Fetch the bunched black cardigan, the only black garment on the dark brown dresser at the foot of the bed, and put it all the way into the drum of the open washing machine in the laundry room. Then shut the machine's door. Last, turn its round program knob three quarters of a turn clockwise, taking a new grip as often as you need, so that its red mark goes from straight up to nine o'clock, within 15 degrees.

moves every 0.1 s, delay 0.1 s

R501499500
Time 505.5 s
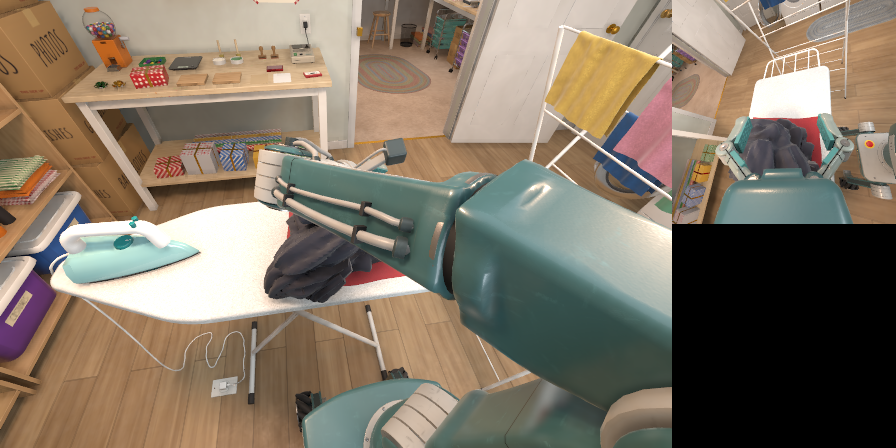C548 R525578338577548542525538411070 E487548

R501499501500499500500
R501500503500497500500
R500501506500495500500
R499502511499492499500
R498504515499488499500
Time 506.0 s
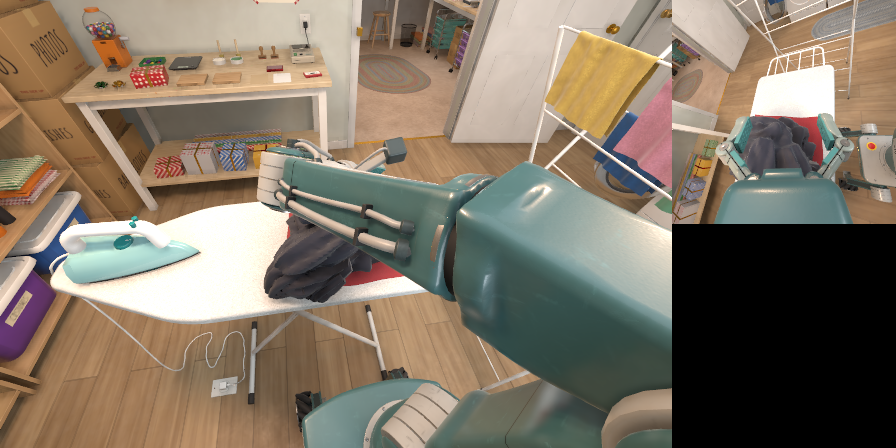C548 R524579341574547547532537413070 E487548

R498505518499485499500
R497505519499483499500
R497506520499482498500
R496505520498482498500
R496505520498482497500
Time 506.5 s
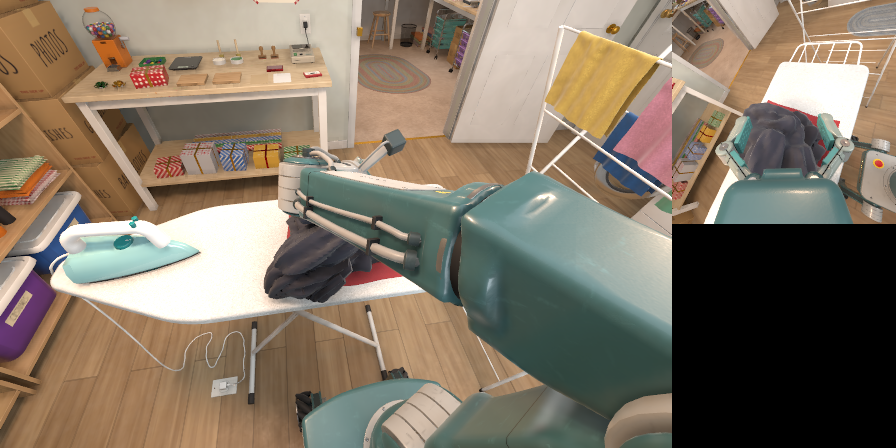C548 R522582352558547567558533426070 E487548

R496505519499482497500
R496505517498482497500
R496504516498482497500
R496503515499482497500
R496503513499482496500
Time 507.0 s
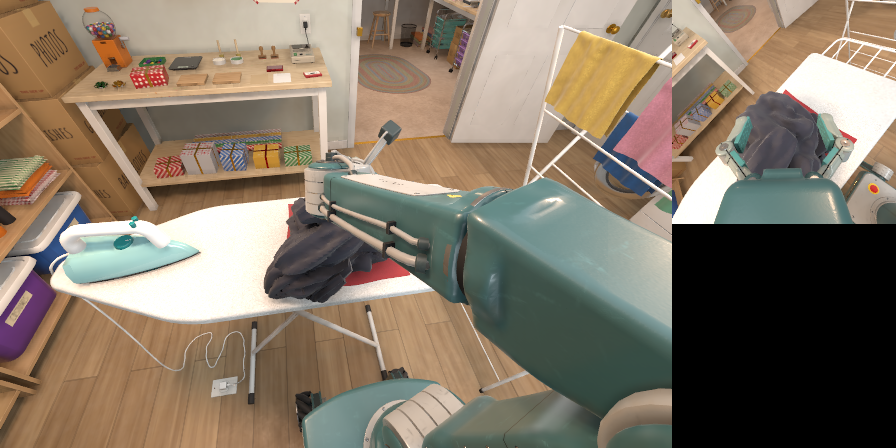C548 R519585362536546581581527449070 E487548

R496503512498482496500
R496502511498482496500
R496501510499482496500
R496500508499482495500
R497500506499483495500
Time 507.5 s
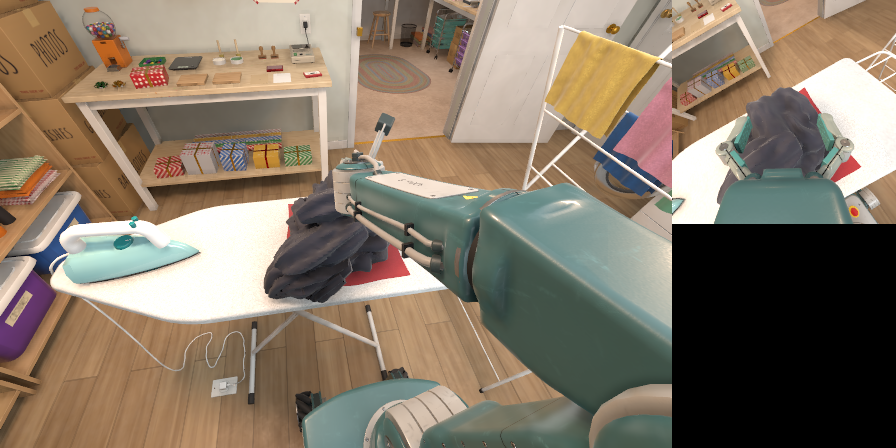C548 R517587368512546588596517478070 E487548

R497499505500483495500
R497499504500482495500
R497498503499483495500
R498497502500484496500
R498496500500483496500
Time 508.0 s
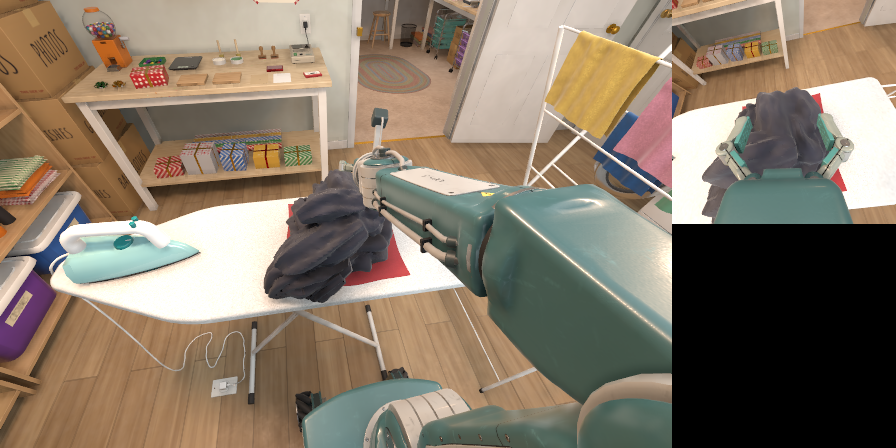C548 R515587370490547588599508507070 E487548

R498496498500483495500
R499496497500483494500
R499496496500483494500
R499495494500483495500
R499494493500482495500
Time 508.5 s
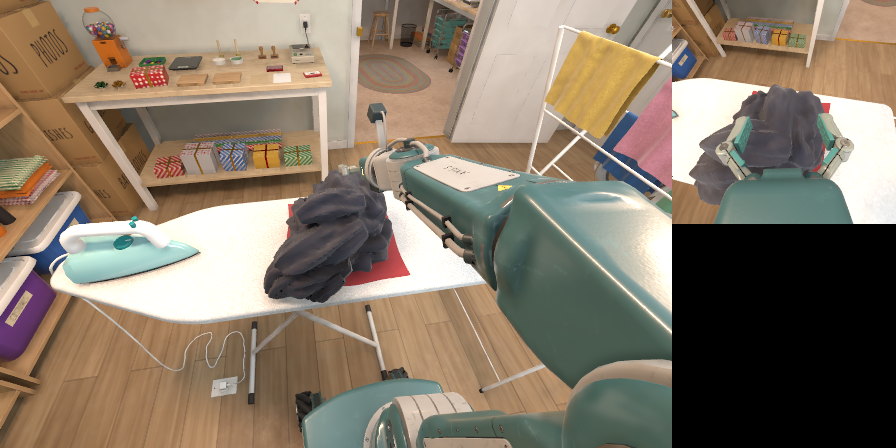C548 R513586368465550579591497542070 E487548

R500493492500483495500
R501493491500483495500
R500493490501483495500
R501493489501483495500
R501492488500483495500
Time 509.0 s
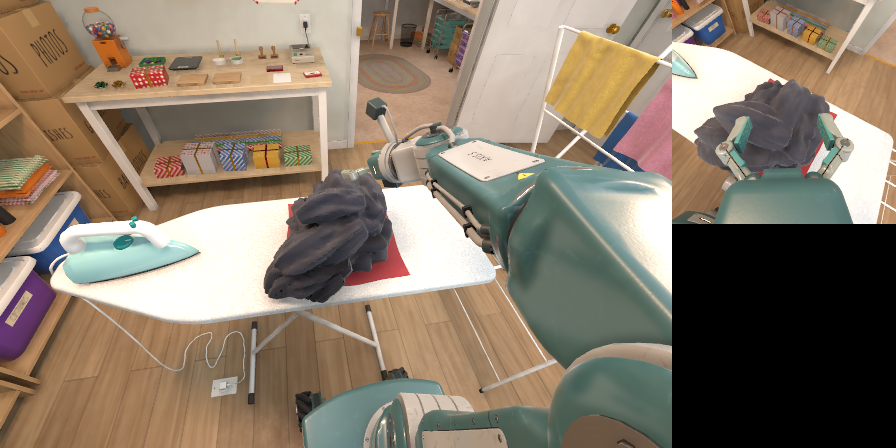C548 R513582363447554565572487569070 E487548

R501492487500483495500
R502492486500482496500
R502492486500482496500
R502492487499483496500
R502493488499483496500
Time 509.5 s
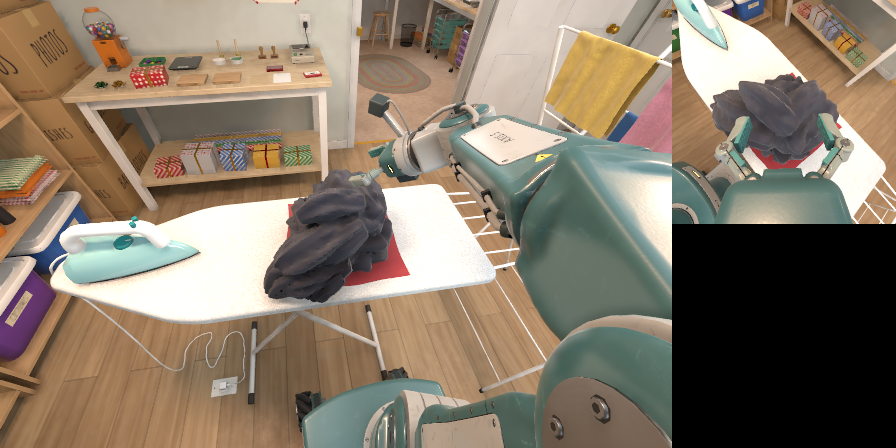C548 R513579357434559547547483587070 E487548

R502495490498482496500
R501497493497483497500
R501498495497483498500
R501499496497482498500
R502499496496482498500
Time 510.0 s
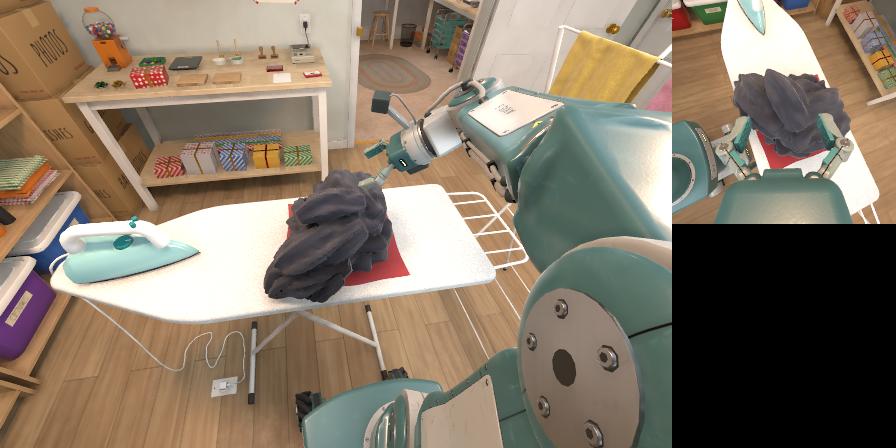C548 R514578352427565518511485598070 E487548

R502499496495483498500
R502498496495483499500
R501498496495482499500
R502499497495483499500
R502499497496484500500
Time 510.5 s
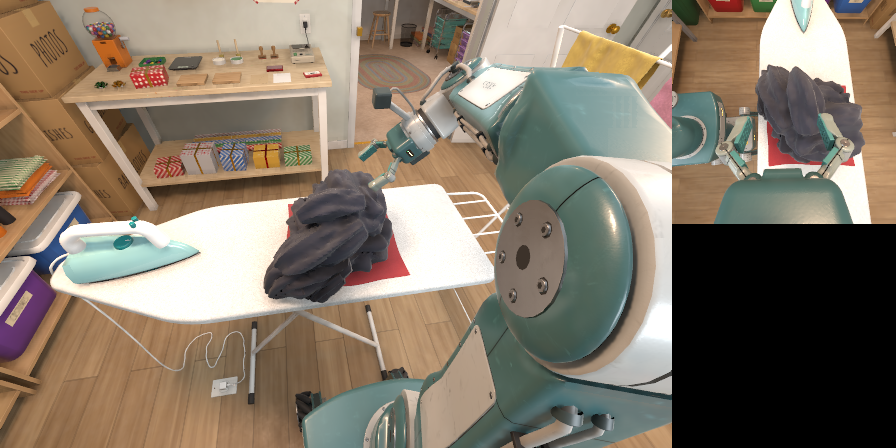C548 R514578350428568488478494597070 E487548

R502499496496486500500
R502499497496488500500
R501498497497491500500
R501498498499495500500
R501499498499497500500
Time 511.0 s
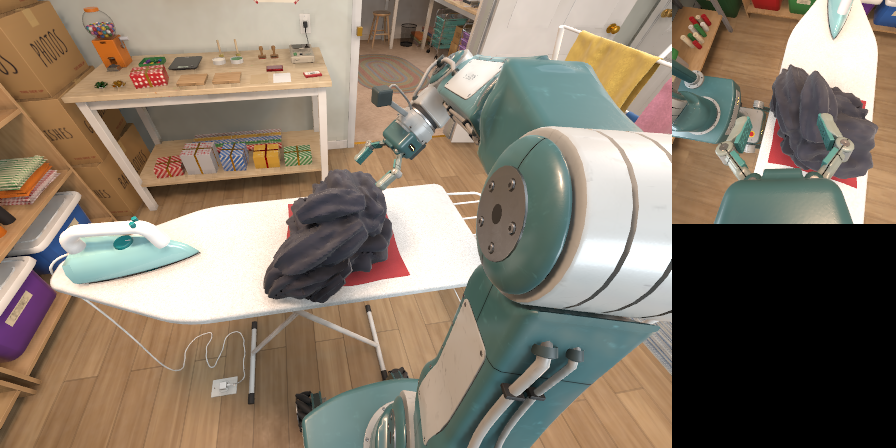C548 R515577349432567470460500591070 E487548

hold
hold
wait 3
R501497498
hold
hold
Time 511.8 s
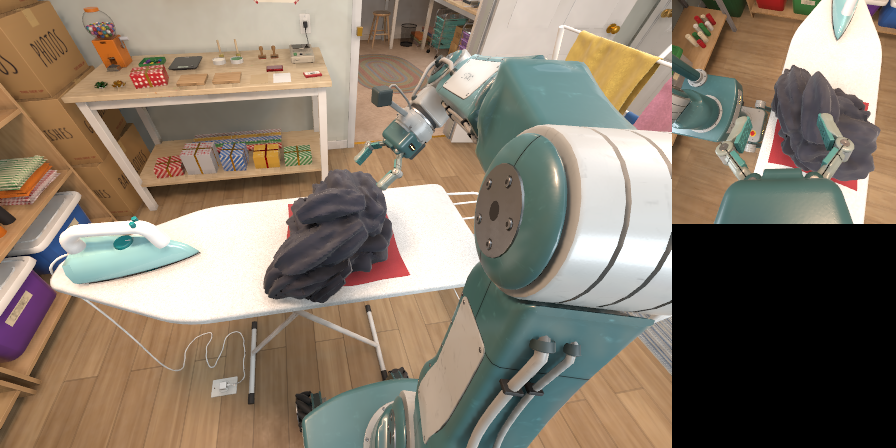C548 R515577349432567469458500591070 E487548

R500499500
R499503503500501500500
R497510508
R494520516500502500500
R491528522500504500500
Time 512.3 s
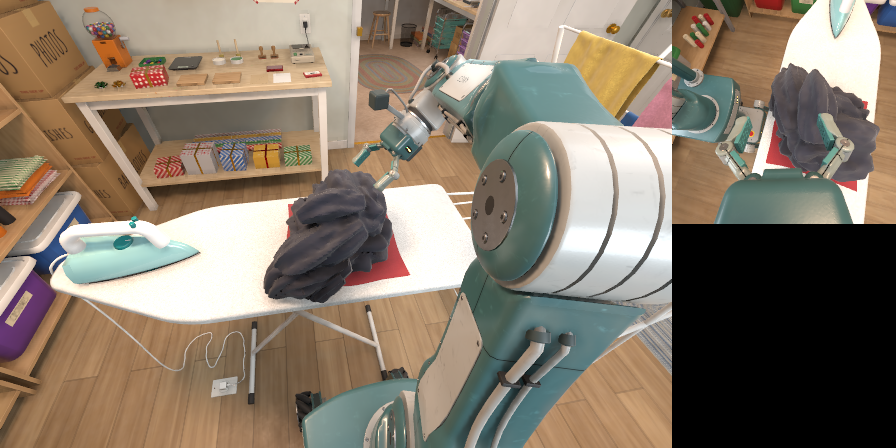C548 R513582353432567470460500592070 E487548

R489532523501504500500
R489531521501503500500
R490527513500502500500
R491522505
R492519499501501500500
